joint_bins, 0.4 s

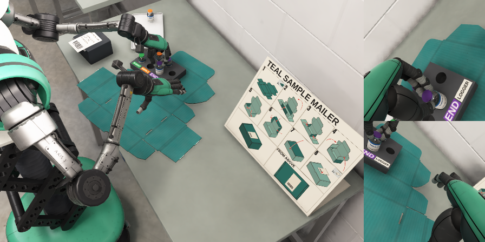R joints 18 47 -27 128 31 -78 35, 437 -178 938, 0 0 -100, 98 18 0, 96, tips 15 -36 106, 21 130 107, 4 130 108, -12 131 104, -30 123 86. L joints 41 17 -46 92 17 -76 35, 548 27 898, 0 1 -100, -98 21 0, 14, tips 15 -30 124, 24 -58 126, 6 -58 125, -10 -43 56, -22 -41 51. Torso joints 316. Base. Camera 81 -966 1947, 30 53 -79, 87 -50 -1

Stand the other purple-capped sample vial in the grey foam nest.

128 128 128 128 128 128 128 255 128 128 128 128 128 128 128 128 128 128 128 128 128 128 128 125 128 127 125 126 133 128 1 128 128 128 128 128 128 128 128 128 128 128 128 128 128 128 128 128 128 128
